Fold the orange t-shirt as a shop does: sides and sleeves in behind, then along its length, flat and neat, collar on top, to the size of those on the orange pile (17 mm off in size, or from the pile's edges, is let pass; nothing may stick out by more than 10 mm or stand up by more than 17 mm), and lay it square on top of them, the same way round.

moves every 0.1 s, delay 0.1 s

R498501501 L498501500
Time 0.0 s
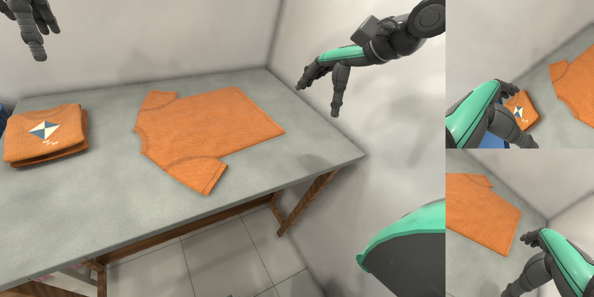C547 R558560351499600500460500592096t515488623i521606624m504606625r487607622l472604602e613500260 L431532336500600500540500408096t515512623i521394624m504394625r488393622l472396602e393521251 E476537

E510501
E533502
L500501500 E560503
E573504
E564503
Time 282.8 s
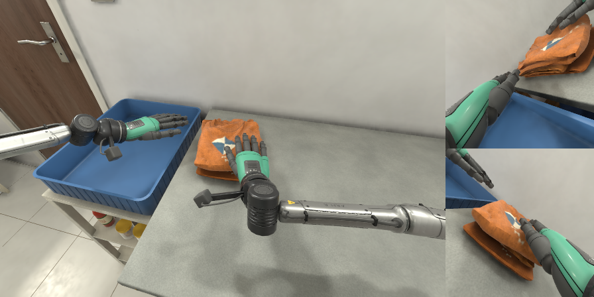C544 R511607336500590544500456590030t555604575i526643597m505654602r482645597l460623585e595564272 L454605363528593524430537439030t555396574i527356597m504347602r483355597l460377585e386541266 E502532

R500511498
R500509499
R500508499e496501503
R500507499e496500503
R500506499
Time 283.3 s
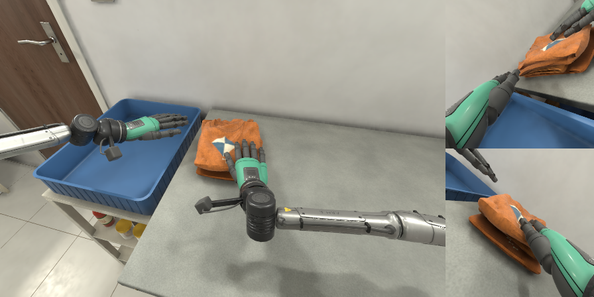C544 R511612336500590544500456590030t555604575i526643596m504654602r482645597l460623585e594565272 L454605363528593524430537439030t555396574i527356597m504347602r483355597l460377585e385541266 E502532

Rr501499500
Rr501499501
hold
Rm500499501
hold
R500502499
R500503499i501500501
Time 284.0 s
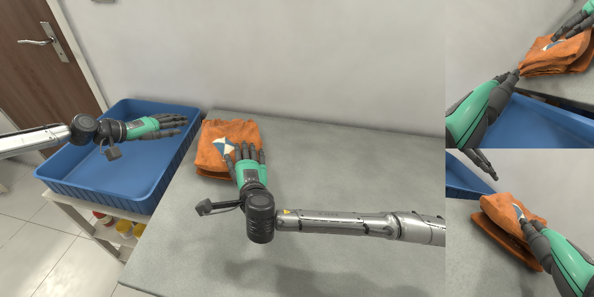C544 R511613336500590544500456590030t555604575i526643596m504653602r483645597l460623585e594566272 L454605363528593524430537439030t555396574i527356597m504347602r483355597l460377585e385541266 E502532

R500503499500500500500r500499501
R500504499t501500499
R500505499501500500500
R500505499
R500504499i500499501
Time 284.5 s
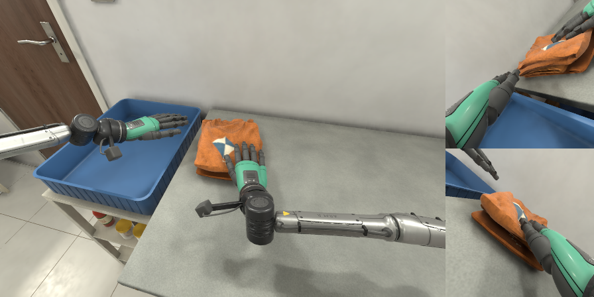C544 R511614336500589545500455589030t555604574i527644597m504654601r482645597l460623585e594567272 L454605363528593525430537439030t555396574i527356597m504347602r483355597l460377585e385541266 E502532

R500504500
Rm500499502
R500503499r500499502
Rm500498502
Ri499499501m500499501r500498503
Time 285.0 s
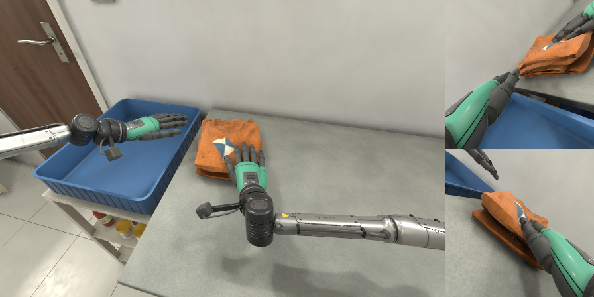C544 R511615337500589546500454589030t555604574i527644596m504654601r482646596l460623585e594567272 L454605363528593525430537439030t555396574i527356597m504347602r483355597l460377585e385541266 E502532

Rm500499501r500498502
Rt500500501m500498502r500499500
R500503499i500499502
R500504499m500497502r499500500
R500505499499500500500t499500501r499500499
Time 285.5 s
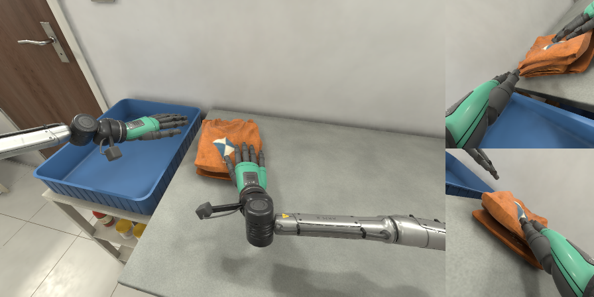C544 R511615337500589546500454589030t555604574i527644596m504653602r483644599l460623585e594567272 L454605364528593525430537439030t555396574i527356597m504347602r483355597l460377585e385541266 E502532

R500506499
R500507499r500500498
Rt501499500i500499501r500500498
Ri500499500m500498503r500501497
R500506499i500499500r500502496
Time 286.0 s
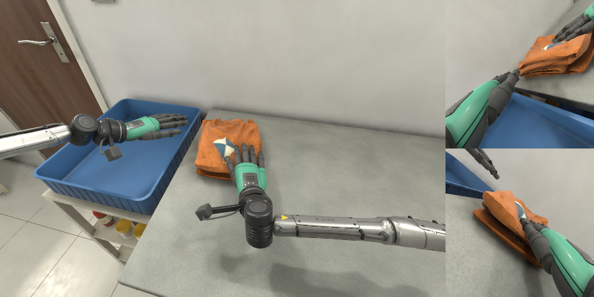C544 R511615337500588547500453588029t555604574i526643597m504653601r482645598l460623585e594567272 L454605364528593525430537439030t555396574i527356597m504347602r483355597l460377585e386541266 E502532

Ri501499500m500498503r499503494
Ri501499500r499504493
Ri501498499r499504492
R501505499t499500501i501499498r499504492
R501502499i501501496r499503493
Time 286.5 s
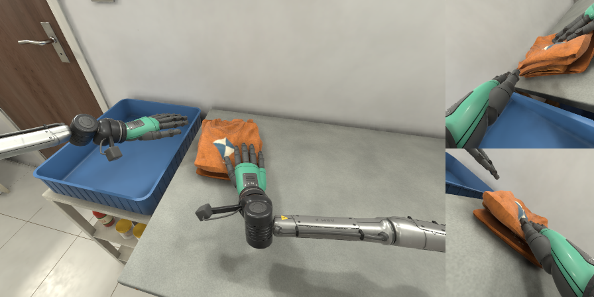C544 R511616337499588547500453588030t555604574i527643597m504654602r482649591l460623585e594568272 L454605364528593525430537439030t555396574i527356597m504347602r483355597l460377585e385541266 E502532

R500498499t498500501i500501498r500500498
R500493499t498500500i500502498m499498503r501494509
R500488499t497501500i500501500r501493511
R500486499i500500501r501496508
R500485499t501501500i500499503m500499500e499491506
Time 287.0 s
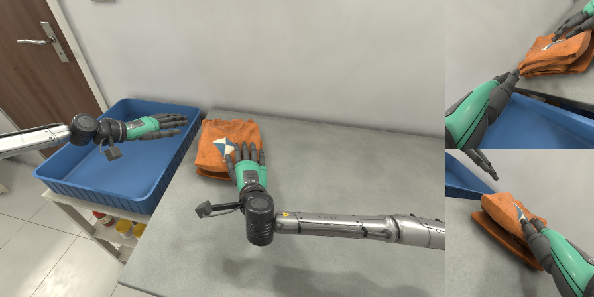C544 R511612336500589545500455589029t552605575i527645593m504652604r482645596l460623585e594566272 L454605363528593524430537439030t555396574i527356597m504347602r483355597l460377585e385541266 E502532

R500484499t503499500i500498503m500501498
R500484500t504499500
R500486501r500501499
R500488501
R500490501
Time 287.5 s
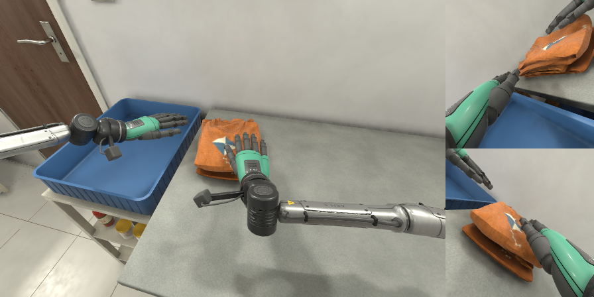C544 R511604337500589545500455589029t556604575i527643597m504653602r482646597l460623585e595562273 L454605363528593525430537439030t555396574i527356597m504347602r483355597l460377585e385541266 E502532

R500492501r500501499
R500496500
R500499499
hold
hold
R505500498500499500500 L500500499500501500500
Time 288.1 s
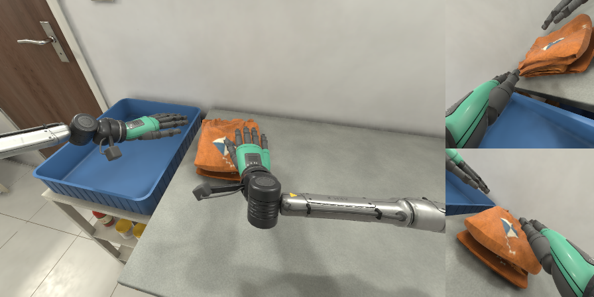C544 R511601338500589545500455589029t556604575i527643597m504653602r482647596l460623585e595561273 L454605363528593524430537439030t555396574i527356597m504347602r483355597l460377585e385541266 E502532

R510498497499498500500 L500501500
R515497497498497500500 L499501501500501500500
R517497498498496500500 L499501502500502501500
R520497497498495500500e519487488 L500501502500503501500
R522498497498495500500 L500501503499503501500
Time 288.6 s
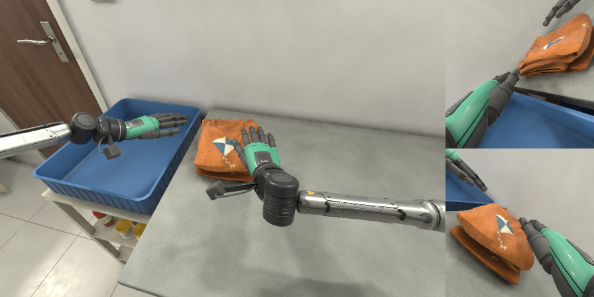C544 R517599337497590543495457590029t556604575i527643597m504653602r482647596l460623585e604557268 L453605365528593524428537441030t555396574i527356597m504347602r483355597l460377585e387542267 E502532

R524499497497494500500 L500502503
R525499498497494500500 L500502504500502500500
R527500498497494499500 L500503504500503500500
R527502498498494499500 L500504503500503501500
R517502498499496500500 L501502502500502501500
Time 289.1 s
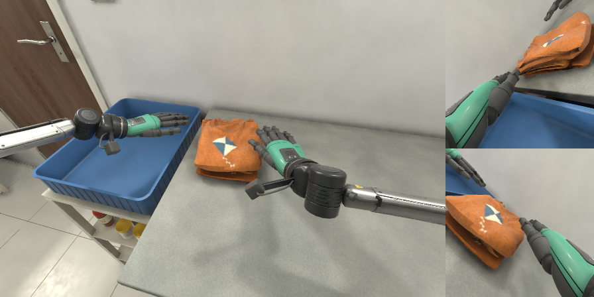C544 R531599336494593537485462591029t556604575i527643597m504653602r482647596l460623585e616550255 L453606368529593521425536445030t555396574i527356597m504347602r483355597l460377585e389544270 E502532

R506501498
hold
L499500498
hold
hold
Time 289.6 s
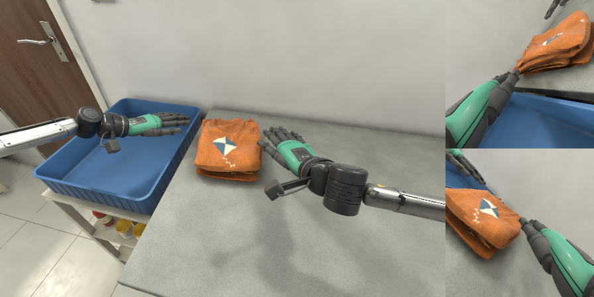C544 R533599336493593537483462591029t556604575i527643597m504653602r482647596l460623585e617550254 L453607368529594521424535446030t555396574i527356597m504347602r483355597l460377585e390545270 E502532

R512504499499497500500 L501502501500501500500
R523506499498494499500 L501504504500503500500e516514513
R525507499497493499500 L502505505499504501500e519515515
R518508500498494500500 L501505505499503501500e520513516
R511511501498496500500 L502504505499503501500e520510516
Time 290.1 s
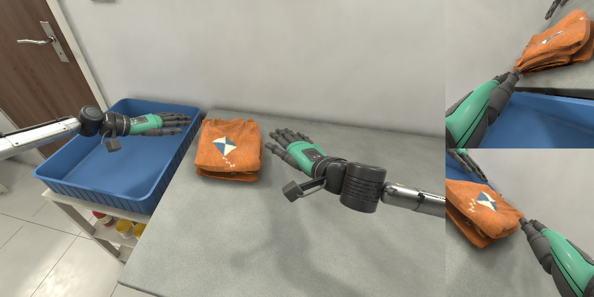C544 R541601336491594533475465590029t556604575i527643597m504653602r482647596l460623585e621546246 L454608371529594519421534449030t555396574i527356597m504347602r483355597l460377585e393548273 E502532

R507514501498497499500 L502504504500503502500
R505517500498497499500 L503504503500504502500
R503518499 L502503503499503501500
R502516499499498500500 L502503501499503501500
R500513499 L502502501
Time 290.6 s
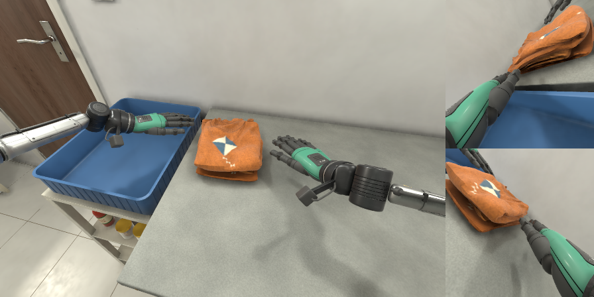C544 R544609337490595530470468590029t556604575i527643597m504653602r482647596l460623585e621548246 L454611373528595515418532453030t555396574i527356597m504347602r483355597l460377585e398550277 E502532

R500508499 L501501500500501501500
hold
hold
hold
R499501500500499500500e496498510 L500499497
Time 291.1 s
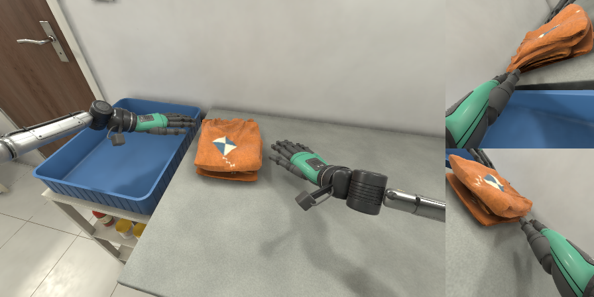C544 R544611337489595529469469590029t556604575i527643597m504653602r482647596l460623585e621548246 L455611374527595515417531454030t555396574i527356597m504347602r483355597l460377585e400550278 E502532

R499501501500498500500 L502499497
R498501501500497500500 L503499497
R497502501500496500500 L504500497
R496502502501496500500 L505499497
R495501502501496500500 L506499497
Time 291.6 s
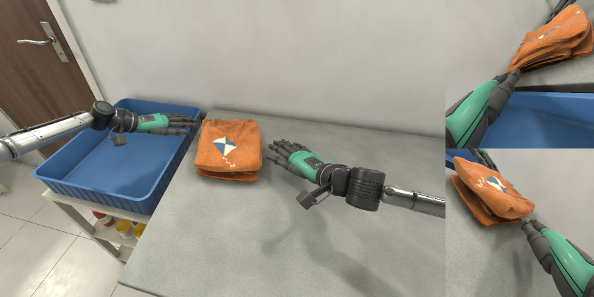C544 R543612338488595529464468588029t556604575i527643597m504653602r482647596l460623585e621547248 L457611374527595515417531454030t555396574i527356597m504347602r483355597l460377585e400550278 E502532

R494501501501496500500 L506499497
R493501501501497500500 L506499497
R493501501500498500500 L506499497
R493501501500498501500 L506500497
R492500500 L506500497
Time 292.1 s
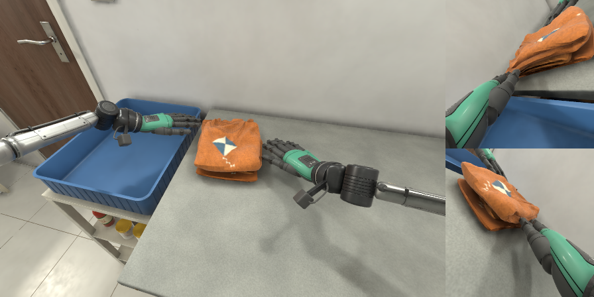C544 R539612340486595529459468585029t556604575i527643597m504653602r482647596l460623585e619548250 L460611373527595515417531454030t555396574i527356597m504347602r483355597l460377585e400550279 E502532

R493501500500499500500 L506500497
R494501500 L505499498
R496501499 L504500498
R497500498
L501500497
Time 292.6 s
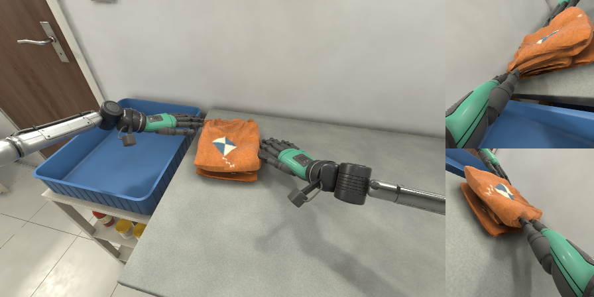C544 R537612340485595529459468585029t556604575i527643597m504653602r482647596l460623585e618549252 L462611373527595515417531454030t555396574i527356597m504347602r483355597l460377585e401550279 E502532

hold
R500501499
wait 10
R502501498 L498499498
R504501497 L495499498
R506501496500501500500 L493500497
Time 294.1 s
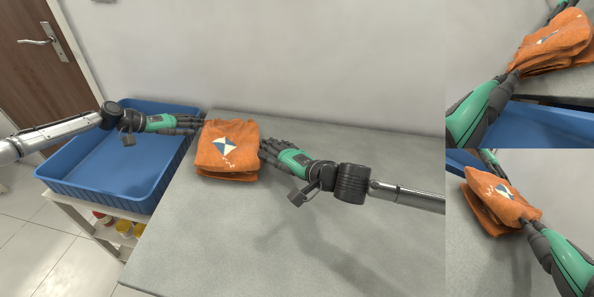C544 R537612340485595529459468585029t556604575i527643597m504653602r482647596l460623585e619548251 L461611373527595515417531454030t555396574i527356597m504347602r483355597l460377585e400550279 E502532

R507500496 L492500497
R507500496500501500500 L492499496
R507500496500502500500 L492498496
R507499496501502500500 L492497495500499500500
R507498496501502500500 L492497494
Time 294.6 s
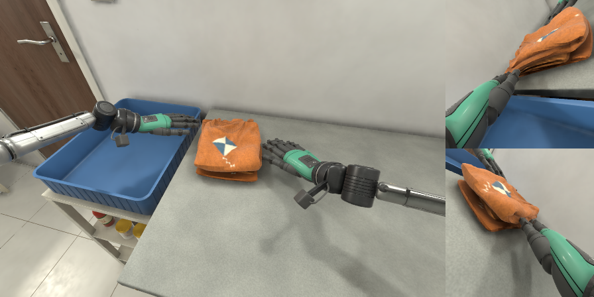C544 R541612339486595529461467586029t556604575i527643597m504653602r482647596l460623585e620548248 L457610373527595515417531454030t555396574i527356597m504347602r483355597l460377585e398550277 E502532

R506498496501502500500 L493497493501498499500
R505498496501502500500 L494497493
R504498497501502500500 L495497494
R503498498 L497498495500499500500
R501500498500501500500 L498499496
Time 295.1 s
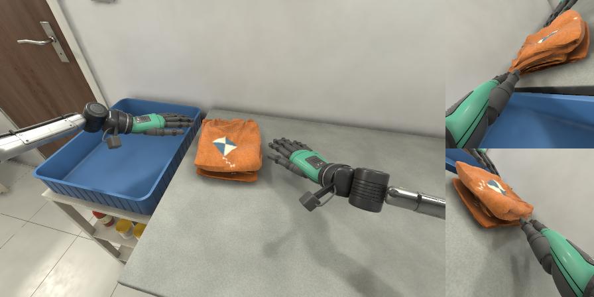C544 R544610338487594532464466587029t556604575i527643597m504653602r482647596l460623585e622547246 L454608370528595516418532452030t555396574i527356597m504347602r483355597l460377585e394549274 E502532

L499500498500499500500
hold
hold
R500496501499500500500
R500490504497499500500
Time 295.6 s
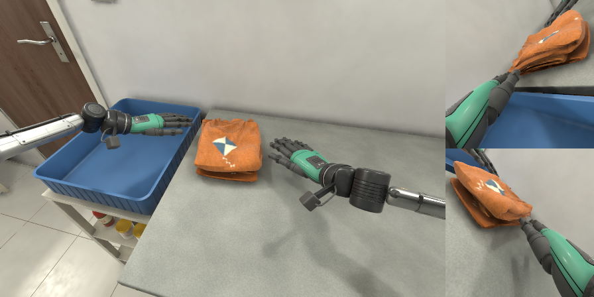C544 R544610338487594531465466587029t556604575i527643597m504653602r482647596l460623585e621547246 L454608370528595516419532451030t555396574i527356597m504347602r483355597l460377585e394549274 E502532

R500485508496499499500
R499483510495499499500
R498481511494498499500
R498480513493498498500
R496478515493498498500e488487525
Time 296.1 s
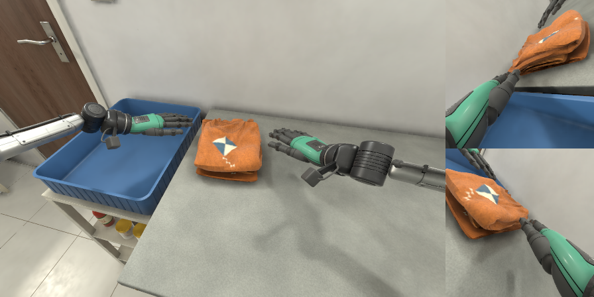C544 R544601343488597522462475589029t556604575i527643597m504653602r482647596l460623585e620542252 L454608370528595516419532451030t555396574i527356597m504347602r483355597l460377585e394549274 E502532

R495478516493499499500e486485527
R495478518492499500500 Le510501509
R494479519492498500500
R491479520492498500500
R490481520492498499500 L500500497
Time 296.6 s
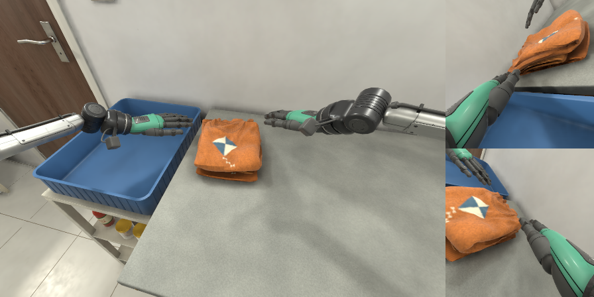C544 R541590353490599508458489590029t556604575i527643597m504653602r482647596l460623585e613534263 L454608370528595516419532451030t555396574i527356597m504347602r483355597l460377585e394548274 E502532

R488481521492499500500
R488482521493499500500
R488485520493499500500
R488487519494499500500
R488488517495499501500
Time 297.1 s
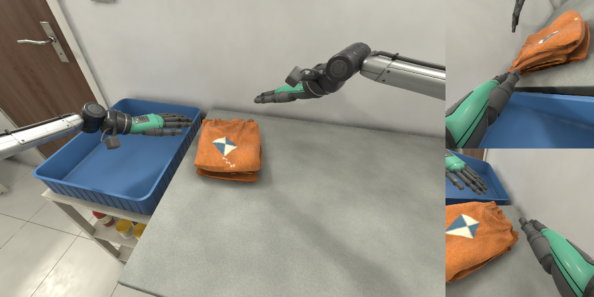C544 R535580365490599493456502590029t556604575i527643597m504653602r482647596l460623585e600531276 L454608370528595516419532451030t555396574i527356597m504347602r483355597l460377585e394548274 E502532

R489490515495499501500
R491493512496499501500
R492495509497499500500
R496497504
hold
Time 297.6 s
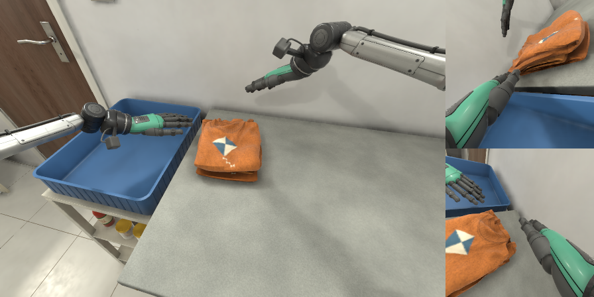C544 R530576372490598484454509588029t556604575i527643597m504653602r482647596l460623585e590530283 L454608370528595516419532451030t555396574i527356597m504347602r483355597l460377585e394548274 E502532

hold
hold
Rt504498501i499499502
Rt517484509i498491510m500494506r500498502l500499501
Rt522457527i496483517m500480515r501492509l502497504
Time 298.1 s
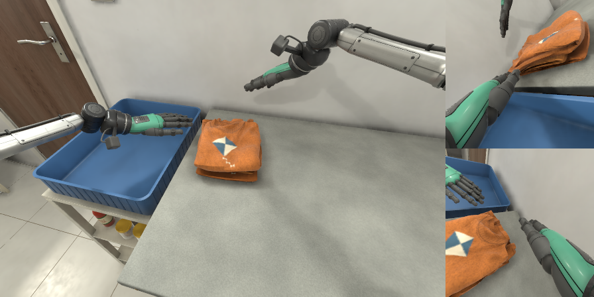C544 R530576372490598485454509588030t558602575i527643598m504653603r482647596l460623585e590530283 L454608370528595516419532451030t555396574i527356597m504347602r483355597l460377585e394548274 E502532

Rt503429542i495468523m500464520r503477519l505493509
Rt463412542i496475517m500464516r504472519l509487513
Rt440423523i498480510r504476514l509485513
Rt451455507m500488503r502483508l506490508
Rt475478497r501489504l503495504
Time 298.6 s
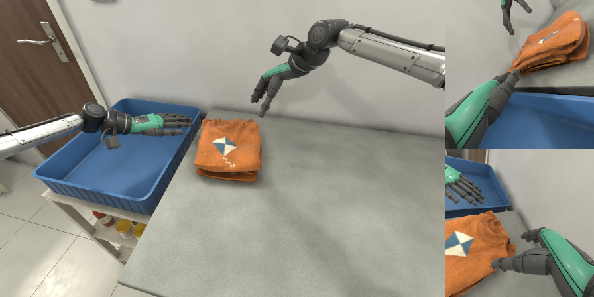C544 R530576372490598485454509588093t531501626i521608623m504610625r487616618l470608600e590530283 L454608370528595516419532451030t555396574i527356597m504347602r483355597l460377585e394548274 E502532

Rt491492498m500497500l501498502
hold
hold
Rt502501501i500501500
Rt526514502i501509496m500506499r500502500
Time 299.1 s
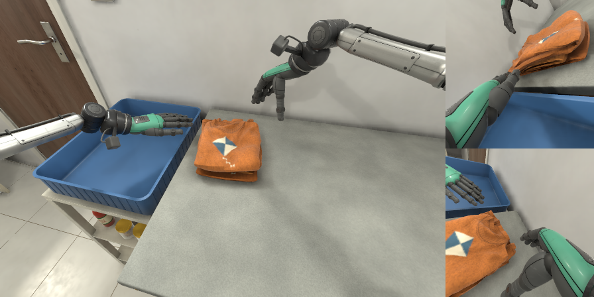C544 R530576372490598485454509588096t515488623i521606624m504606625r487607621l472603603e590530283 L454608370528595516419532451030t555396574i527356597m504347602r483355597l460377585e394548274 E502532

Rt553546493i503522488m500519496r499511496l498504498
Rt556575474i504528481m500536486r498517493l495510493
Rt527590456i504528478m500533484r496531480l491515487
Rt489575457i503517485m501525482r496524484l491515486
hold
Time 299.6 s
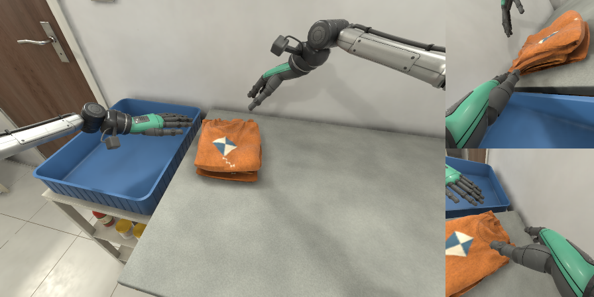C544 R530576372490598485454509588050t580574591i525635606m504644611r485633608l465615594e590530283 L454608370528595516419532451030t555396574i527356597m504347602r483355597l460377585e394548274 E502532

Rt484516491i501505495m500507493r499507493l497505494
Rt492505498i500502497l499501498
R499501497501501500500i501504494 L500499498
R498503495503502500500l500499500 L501496498
R497505492504504499500l499502497 L501492497501500499500
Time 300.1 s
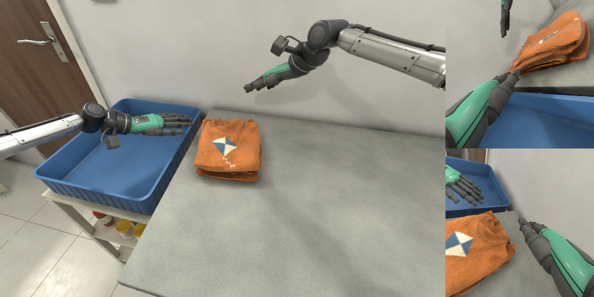C544 R530576372490598486455508589029t556603575i527641599m504653602r483644598l461620588e591530282 L454608370528595516419532451030t555396574i527356597m504347602r483355597l460377585e394548274 E502532

R496507490506505498500t500501499 L502490496
R495508488507505499500i500501500 L503489496501500499500
R494510487507506499500e504499497 L504489496501500499500
R493511487508507499500 L507491495501500498500
R492511486508508499500t501500500 L508493494501500498500
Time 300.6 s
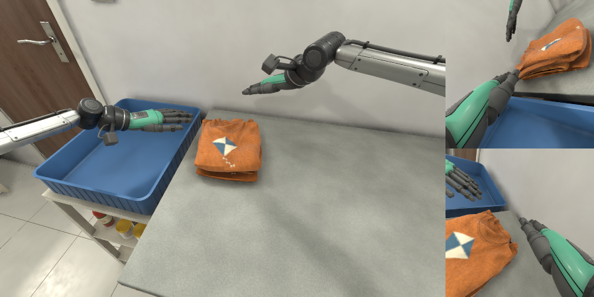C544 R527580368491600498464498593030t556604574i527644597m504653602r483645598l461620588e597528278 L455603369530594518419535452030t555396574i527356597m504347602r483355597l460377585e392546272 E502532

R491513485508508500500 L510495493501500498500
R491513485508508500500 L513496492501500498500
R491514484508509500500t499500500 L517498491501500498500
R490514485508509500500t498501500 L519498490502500498500
R490514485507508500500 L519499490502500498500
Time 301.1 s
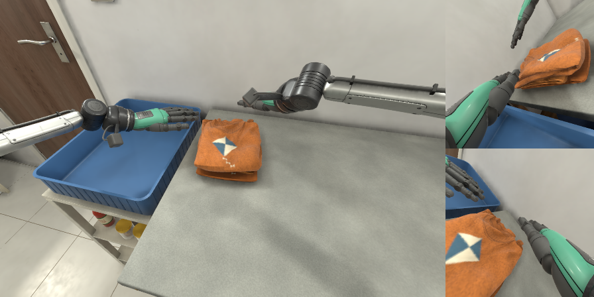C544 R522587361492599515479484596030t558603574i527644597m504653602r483645598l461620588e600531276 L463601366533592520421539453030t555396574i527356597m504347602r483355597l460377585e391546271 E502532

R491515486507508500500t499500500 L517500491e508502508
R492515487507508500500 L516501492501500499500e509502509
R492515487506507499500 L516501493501500498500e510504510
R493514488505507499500 L515503493501500498500e510507509
R494513490505506499500 L513503494
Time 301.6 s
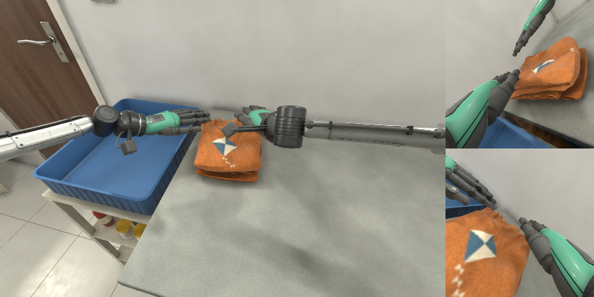C544 R518594355496596528493472596030t556603574i527644597m504653602r483645598l461621588e597537278 L472601362536591521422542453030t555396574i527356597m504347602r483355597l460377585e391546272 E502532

R495512491504505499500t499501500 L511503495501500499500
R496510492503504499500 L510502495
R497507494502503499500 L507502496
R498503496
Rt501500500
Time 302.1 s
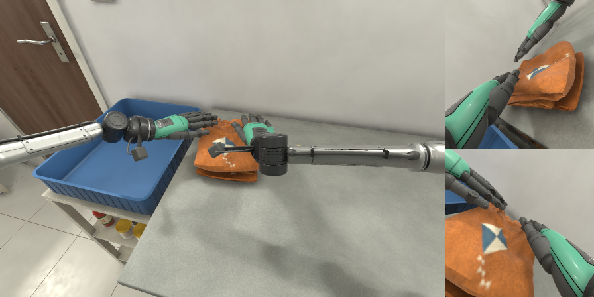C544 R516599352499594534500466594029t556604574i527644597m504653602r483645598l460621588e595541280 L477602361538590522423544454030t555396574i527356597m504347602r483355597l460377585e392547272 E502532

R500501499
hold
Rt499500500
R500502498 L500502498
R500503498e495500503 L500503498
R500505498 L501504498
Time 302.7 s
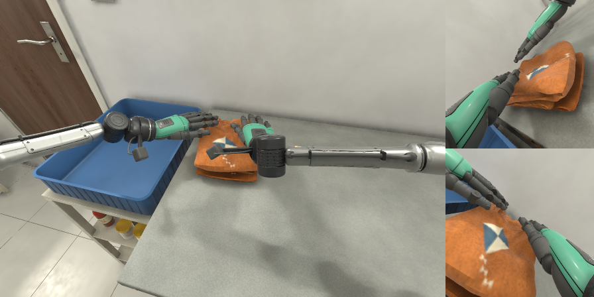C544 R516599352499594534500466594030t557603574i527644597m504653602r483645598l460621588e594541280 L477603361537590522423544454030t555396574i527356597m504347602r483355597l460377585e392547272 E502532

R500505499t498501500 L500504499
R501506498499500500500t501500500 L500506499
R501506499t501500500l500499501 L500506498
R500507499l500502497 L500506498
R500508498 L500506498
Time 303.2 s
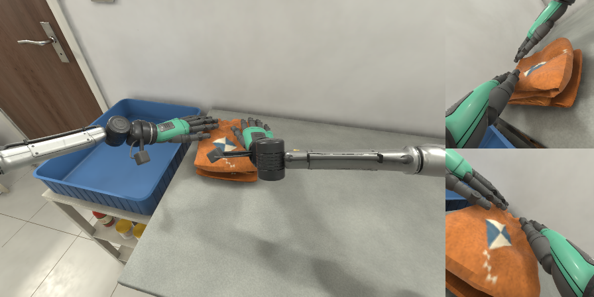C544 R516602352499594533500467594030t557604574i527644597m504653602r483645598l461620589e594542280 L477605361538590522423544454030t555396574i527356597m504347602r483355597l460377585e393549272 E502532

R500509499t501499500 L500507498
R500509499 L500506499
R500508500t499500500 L500505500
R500506501 L500504501
R500504503 L501503502
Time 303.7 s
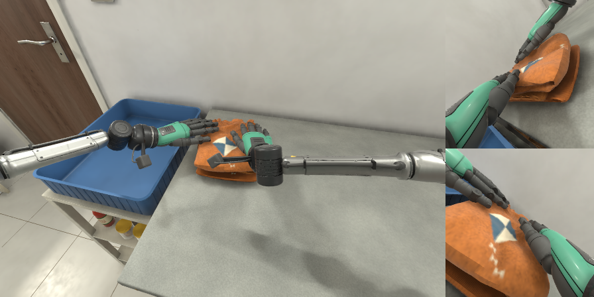C544 R516606352499594533500467594030t557603574i527644597m504653602r483645598l461621588e593544280 L477609361538590522423544454030t555396574i527356597m504347602r483355597l460377585e394552273 E502532

R500502503 L501502503
R500501504 L500502504
R500501504 L499501503
R500501503 L499500503
R500501502 L500500502
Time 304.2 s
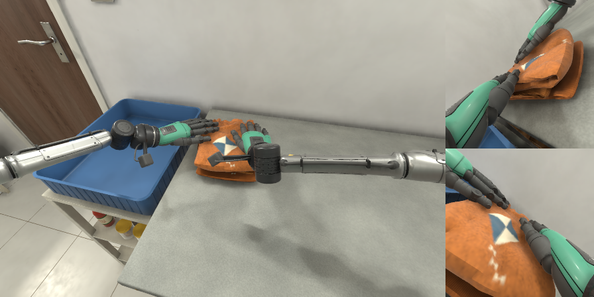C544 R516607355499594533500467594030t555604574i527644597m504653602r483645598l461621588e592544281 L477610364538590522423544454030t555396574i527356597m504347602r483355597l460377585e396553274 E502532

hold
hold
hold
R501501498 L500501498
R501503498 L500502498
R500504499e494500504 L500504499
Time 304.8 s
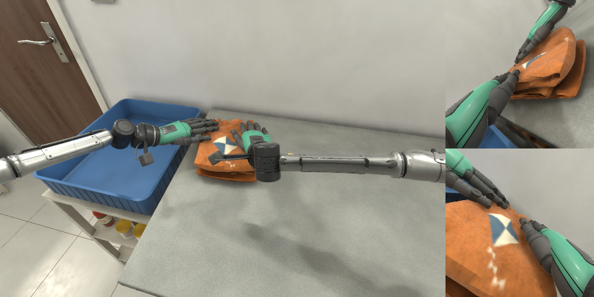C544 R516608356499594533500467594030t555604574i527644597m504653602r483645598l461621588e592545281 L477610364538590522423544454030t555396574i527356597m504347602r483355597l460377585e396553274 E502532

R500505499 L500505499501500499500
R500505499l500499501 L500505498
R500506498l499502497 L500505498501500499500
R500506498 L500506498
R501506498501500500500 L501506498
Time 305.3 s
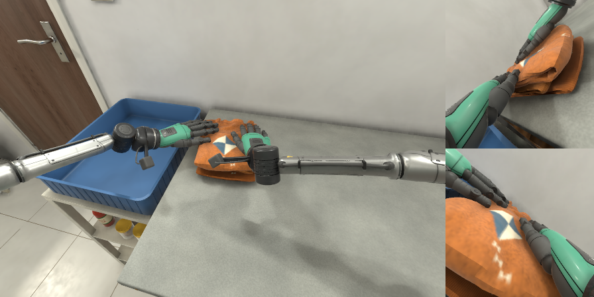C544 R516610355499594533500467594030t555604574i527644597m504653602r483645598l461620589e592545281 L477613364539589523424546454030t555396574i527356597m504347602r483355597l460377585e396556274 E502532

R501506498 L501506498500500499500i500500499
R500506498 L501506498
R500504499 L500505498t501500500i499500499
R500503499 L500504498501500500500i499500499
R500503498r499500500 Li500500498
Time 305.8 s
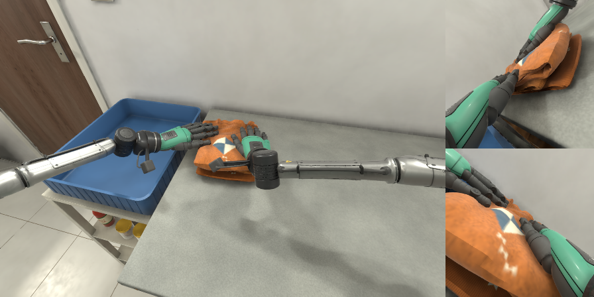C544 R516612355499594534500466594030t555604574i527644596m504653602r483645597l460621588e592546281 L477615364541588524424547455029t555396574i526357598m504346602r483355597l460377585e397559273 E502532

Ri499499501 Li500500498
Li500500497
Li500498495
Li500496492
Li501497494
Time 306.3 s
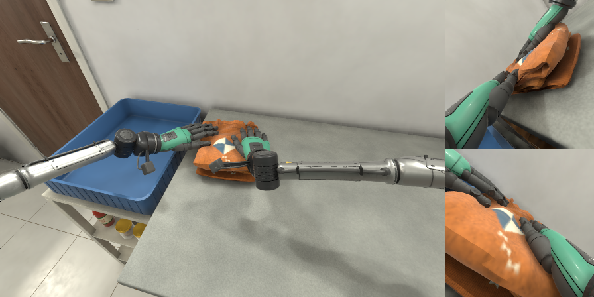C544 R516612355499594534500466594030t555604574i526644597m504653602r482645597l460621588e592546281 L477615364541588524424547455030t556396574i526355594m504346602r483355597l460377585e397559273 E502532

Ri500499500r501499501 Li501499498
Lt500501501i500503505
hold
Ri500499501l500499501
Rl500502497 Li500502504
